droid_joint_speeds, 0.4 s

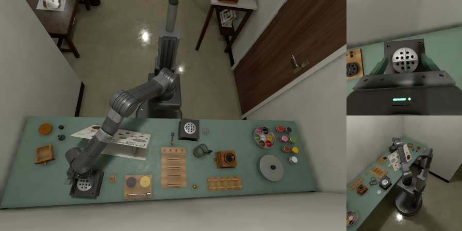R joints 39 66 42 24 45 -45, 685 -494 935, 54 -6 -84, -11 -99 0, 92. Torso joints 512. Base. Camera 688 -121 2003, -37 15 -92, 4 99 14

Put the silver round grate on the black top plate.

[0.00, -0.18, -0.07, -0.09, 0.23, 0.14, 0.17, 0.000, 0.000, 0.000, 0.000]
